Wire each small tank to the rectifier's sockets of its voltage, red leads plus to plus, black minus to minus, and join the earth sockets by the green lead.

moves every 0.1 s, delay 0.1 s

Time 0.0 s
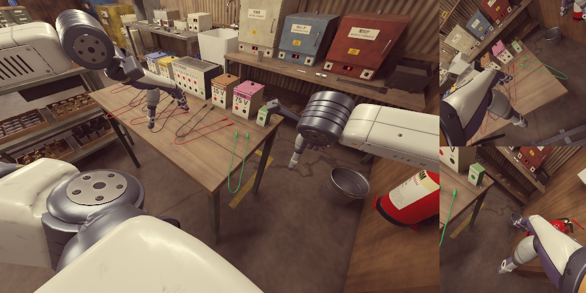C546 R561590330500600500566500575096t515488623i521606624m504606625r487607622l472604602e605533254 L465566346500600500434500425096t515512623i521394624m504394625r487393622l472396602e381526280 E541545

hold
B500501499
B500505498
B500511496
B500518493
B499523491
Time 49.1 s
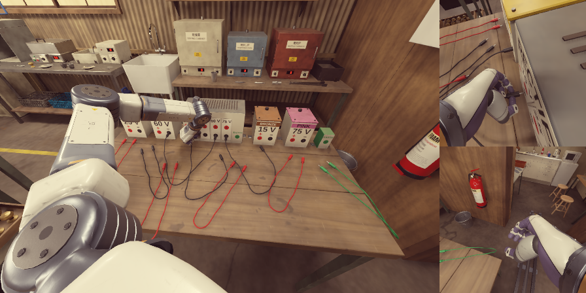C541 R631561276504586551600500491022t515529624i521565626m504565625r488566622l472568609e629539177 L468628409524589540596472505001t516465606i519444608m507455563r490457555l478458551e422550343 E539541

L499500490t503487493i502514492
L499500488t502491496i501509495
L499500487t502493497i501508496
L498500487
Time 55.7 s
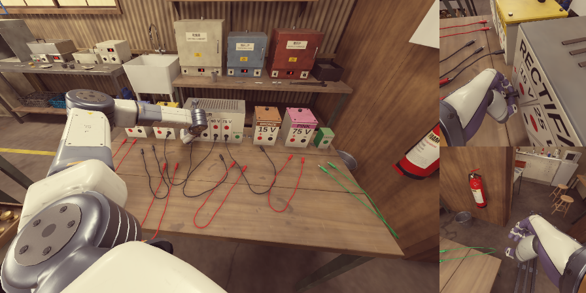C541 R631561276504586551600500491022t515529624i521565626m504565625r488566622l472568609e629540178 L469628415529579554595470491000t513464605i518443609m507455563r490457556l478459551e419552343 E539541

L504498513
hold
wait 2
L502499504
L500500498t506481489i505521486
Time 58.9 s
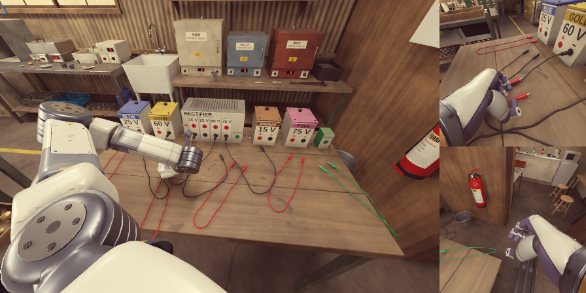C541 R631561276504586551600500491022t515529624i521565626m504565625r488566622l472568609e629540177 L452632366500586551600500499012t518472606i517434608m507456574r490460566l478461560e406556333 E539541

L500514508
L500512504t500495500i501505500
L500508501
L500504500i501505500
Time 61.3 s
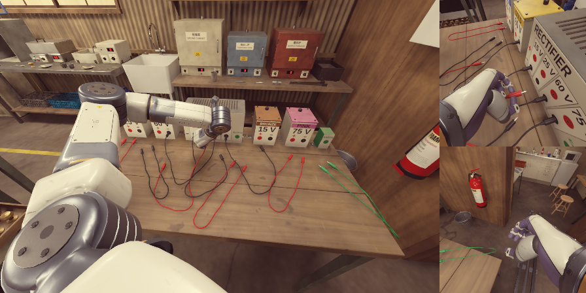C541 R631561276504586551600500491022t515529624i521565626m504565625r488566622l472568609e629539177 L491616395526584549596473495001t517466606i519444608m507455563r490458556l478459551e430548347 E539541

L509497508t501491496i502509495r499499499
L503499503500501499500t501493497i500507496r499499499
Lt501493496
Lr500499500
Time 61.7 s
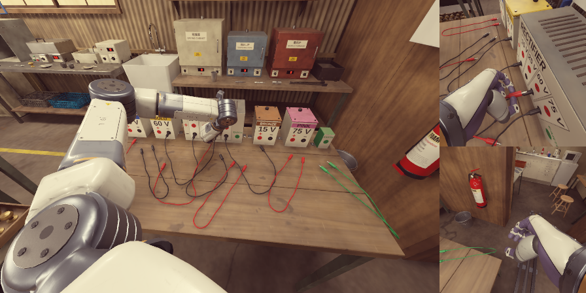C541 R631561276504586551600500491022t515529624i521565626m504565625r488566622l472568609e629539177 L495615399528583548595471494001t517466607i520444608m507455562r490457556l478458551e432548347 E539541

hold
hold
L500500506497498500500
L499500512493497501500
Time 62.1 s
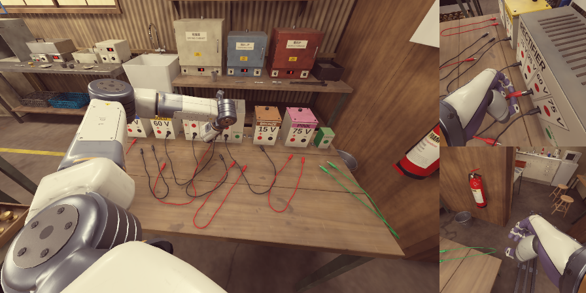C541 R631561276504586551600500491022t515529624i521565626m504565625r488566622l472568609e629539177 L495615399529583548595471494001t517466606i520444608m507455562r490457556l478458551e432548347 E539541

L500500516491497501500
L501500515492497501500
L502500512495498500500
L502499509498499500500
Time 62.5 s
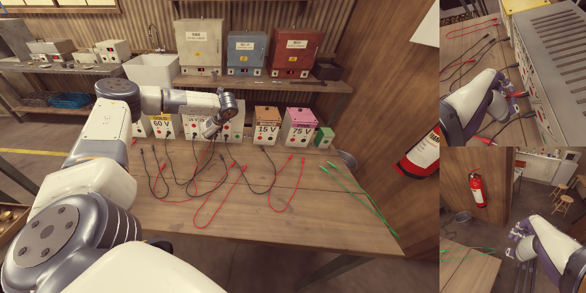C541 R631561276504586551600500491022t515529624i521565626m504565625r488566622l472568609e629539177 L494615404526588540596471502001t517466606i520444608m507455562r490457556l478458551e437548349 E539541

L501499506
L500500504
L500500503
L500500503t501492496i500508495
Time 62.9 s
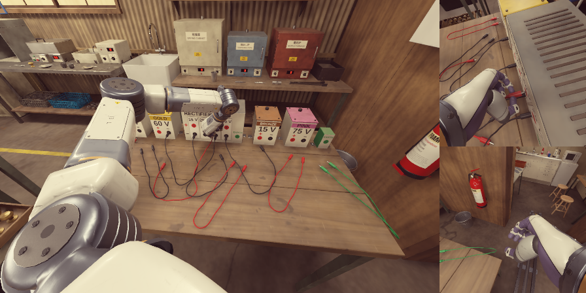C541 R631561276504586551600500491022t515529624i521565626m504565625r488566622l472568609e629539177 L495615406526588539596471502001t516466606i520444608m507455562r490457556l478458551e438548349 E539541

Lt502491495i501510494
Lt502489494i502511493
Lt503488493i503513492
Lt503486493i503514492
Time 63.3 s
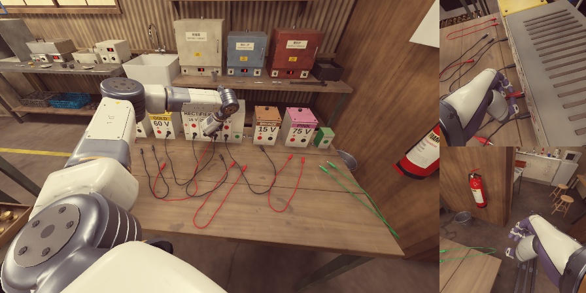C541 R631561276504586551600500491022t515529624i521565626m504565625r488566622l472568609e629539177 L495615407526588539596471502001t516466606i519444608m507455562r490457556l478458551e438548349 E539541

Lt503485491i503515490
L500500503499500500500t504478486i505521485
L501500505498500500500t505475483i506523482
L501499508i506524481
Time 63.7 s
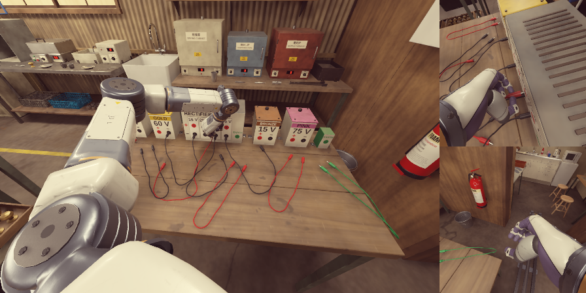C541 R631561276504586551600500491022t515529624i521565626m504565625r488566622l472568609e629539177 L495615407526589539596471502001t516465606i519444608m507455562r490457556l478458551e439548350 E539541

L502499510t505475483
L502500511
L502500512
L502500513
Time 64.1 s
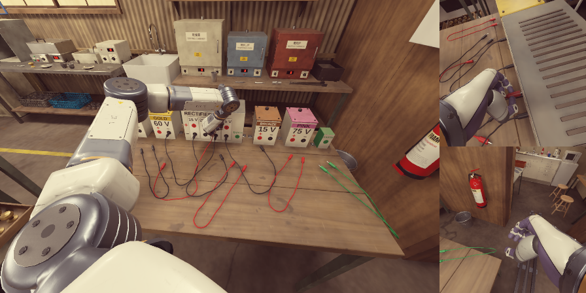C541 R631561276504586551600500491022t515529624i521565626m504565625r488566622l472568609e629539178 L496614409525589537596472503000t514464606i518443608m507455562r490457556l478458551e441548350 E539541

L502500514500500500500
L502501514
L502500511
hold
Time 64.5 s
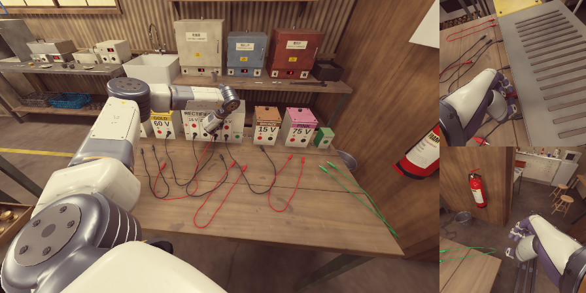C541 R631561276504586551600500491022t515529624i521565626m504565625r488566622l472568609e629539178 L496615411525589537596472503000t512464605i518443608m507455562r490457556l478458551e442548351 E539541

hold
hold
hold
L501500503
L500500498t507482489i505520487
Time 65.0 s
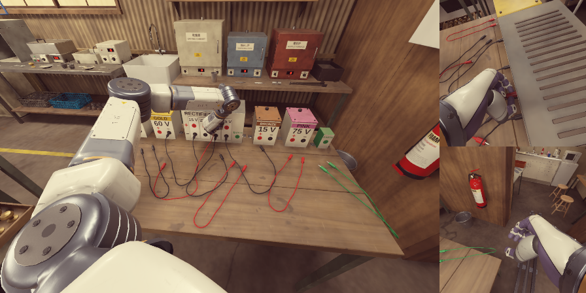C541 R631561276504586551600500491022t515529624i521565626m504565625r488566622l472568609e629539178 L496615411525589537596472503000t512463605i518443608m507455562r490457556l478458551e442548351 E539541

L500500496t502493497i501508497
L500500497t499501499i500499500
Lt499503500i500497500
L500500497t499505500i500495499
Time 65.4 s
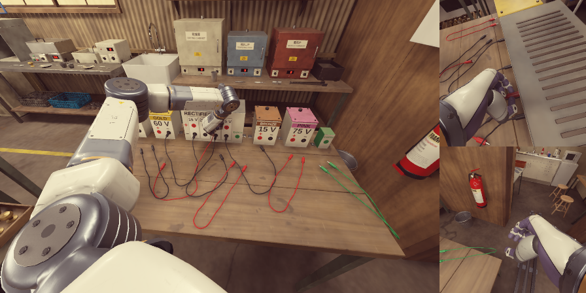C541 R631561276504586551600500491022t515529624i521565626m504565625r488566622l472568609e629539177 L495614409525589538596471503002t513465606i518442609m507455562r490457556l478458551e441548350 E539541

L498494495t501509502i499491499m500501505r500502504l500501504
L494488492501501501500t503505501i499492499m500501506r500501503l500501503
L484484484502502503500t504502500i499496500m500500506r500502506l501502506
L473484476503503505500m499500506l501500503
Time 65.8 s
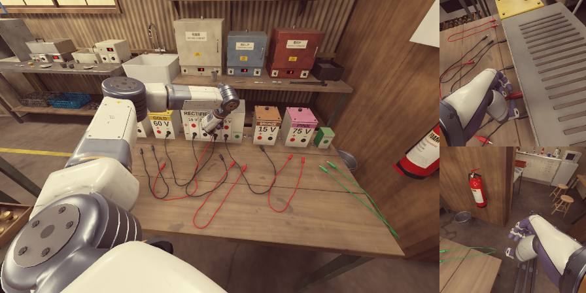C541 R631561276504586551600500491022t515529624i521565626m504565625r488566622l472568609e629539177 L494612407525589538596472501013t515473607i517433608m507456567r490458559l478459554e436546348 E539541

L464493470503503505500i500501500m499500505r500500504l500500503
L459503467503503505500t501499500m500500504r500500502l500500502e456503482
L457512467503504505500m500500502r500500502e455507479
L457516468503504505500i500501500r500500502e459510478
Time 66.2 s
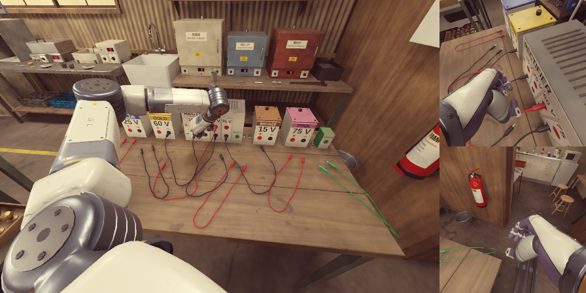C541 R631561276504586551600500491022t515529624i521565626m504565625r488566622l472568609e629539177 L480610395521589541598479496012t517472606i517434608m506456573r490459564l478460558e420547342 E539541

L457517468503504505500r500500502l501500501
L457517467503503506500
L457517468503503506500r500501501
L457517468503503505500l500501501
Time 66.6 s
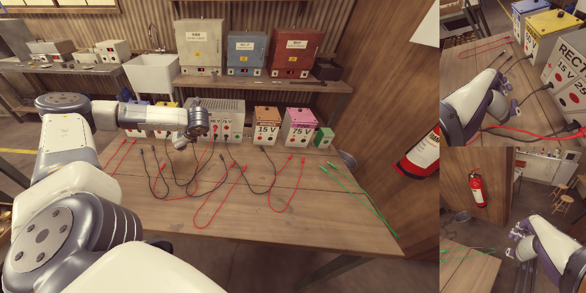C541 R631561276504586551600500491022t515529624i521565626m504565625r488566622l472568609e629540177 L462616383516588544599487490011t517471606i517434608m506456574r490459566l479460559e404553331 E539541

L456518468503504505500
L457518468503503505500
L460519470503503505500
L465520474503503504500
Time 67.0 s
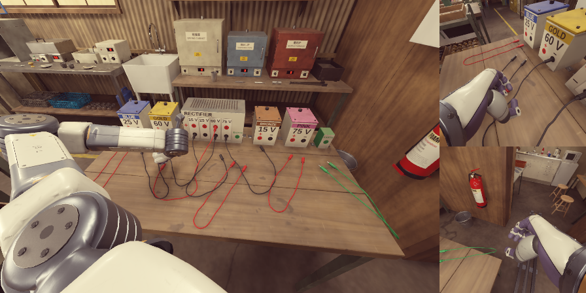C541 R631561276504586551600500491022t515529624i521565626m504565625r488566622l472568609e629540177 L445623370513587547599494485011t517471606i517434608m506456574r490460566l478461560e390558315 E539541

L476518482502503504500e486497480
L486515489502502504500
L495509496
hold
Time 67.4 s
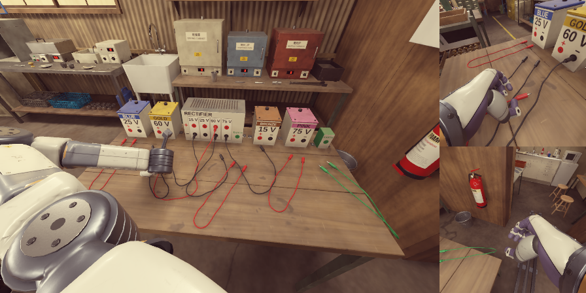C541 R631561276504586551600500491022t515529624i521565626m504565625r488566622l472568609e629539177 L436630364510586550598500481011t517471606i517434608m506456574r490460566l478461560e386557310 E539541

hold
hold
L500500500500501500500
hold
hold
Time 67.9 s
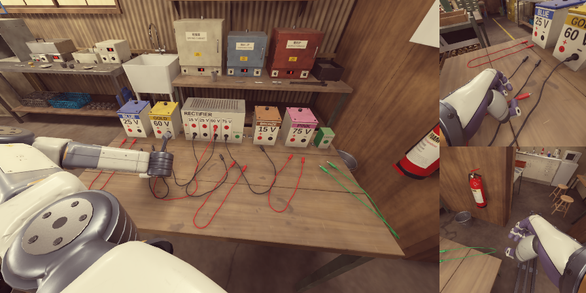C541 R631561276504586551600500491022t515529624i521565626m504565625r488566622l472568609e629539177 L436630364510586550598500481011t517471606i517434608m506456574r490460566l478461560e386557310 E539541

hold
L501499506
L503499513
L505499522500501500500
L506501525
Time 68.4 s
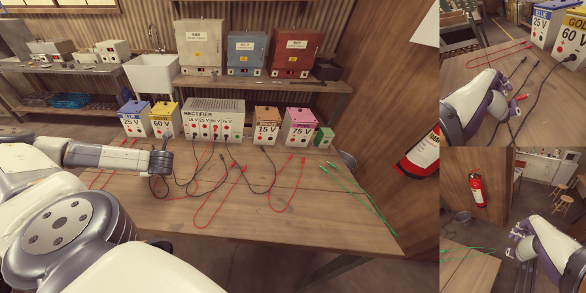C541 R631561276504586551600500491022t515529624i521565626m504565625r488566622l472568609e629539177 L437630367510586550598500480011t517471606i517434608m506456574r490460566l478461560e388557313 E539541

L504509520
L502517510
L499518499
L498513493
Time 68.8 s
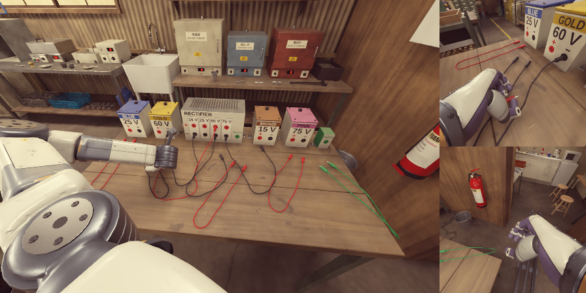C541 R631561276504586551600500491022t515529624i521565626m504565625r488566622l472568609e629539177 L438634373510586549598500480011t517471606i517434608m506456574r490460566l478461560e391557317 E539541

L498508489
L498505488t501495500i501505500
Lt500495500
L499503496t500496500i500505500
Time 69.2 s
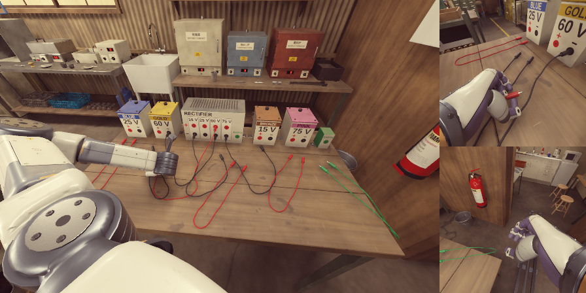C541 R631561276504586551600500491022t515529624i521565626m504565625r488566622l472568609e629539177 L437637370510586550598500480008t518469607i518436608m506456574r490460566l478461560e391557317 E539541

Li500505500
Lt500499500i499500500
Lt500498500
Lt500497500
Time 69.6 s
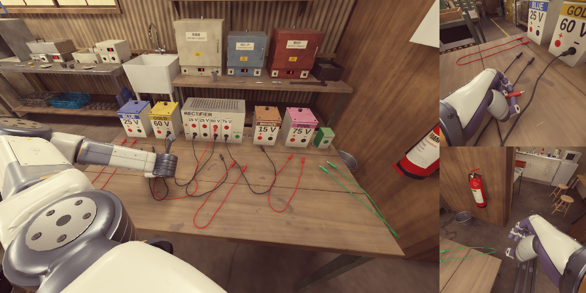C541 R631561276504586551600500491022t515529624i521565626m504565625r488566622l472568609e629539177 L437637370510586550598500480003t517466607i518439607m506456574r490460566l478461560e391557317 E539541

L500503499499500500500t500497500
hold
Lt500498500
Lt500500498i500502499
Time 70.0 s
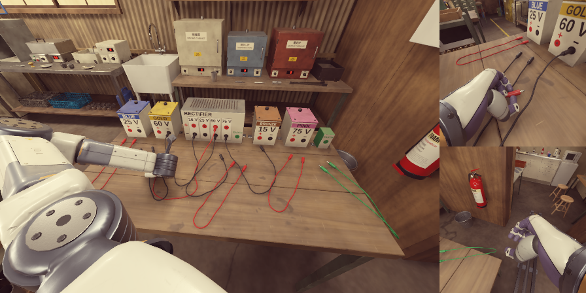C541 R631561276504586551600500491022t515529624i521565626m504565625r488566622l472568609e629539177 L437637370510586550598500479001t517463607i518438607m506456574r490460566l478461560e391557317 E539541

Lt501494495i501508497m500500498r500500497l501499498
Lt502488492i503513494m500500497
Lt502488493i503513494m500500497r500500497l501500497
Li502513494m500500497r500500497l501500497
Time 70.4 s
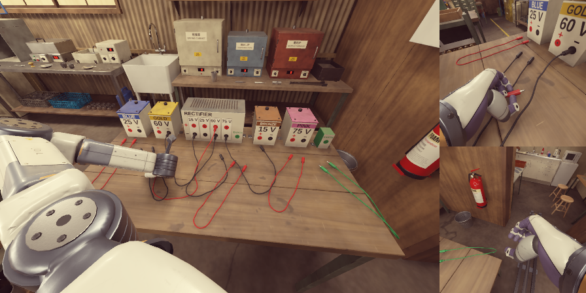C541 R631561276504586551600500491022t515529624i521565626m504565625r488566622l472568609e629539177 L437637369510586549598500479000t518463605i520440607m506456571r490460564l479460558e391557317 E539541

Lt501489494i499512494m500500497r500500497
Lt501490495i498510495m500500497r500500497l500500498
L500500499t502488494i501512494m500500497r500500497l500500498
L499495498t502487492i503513493m500500497l500500498
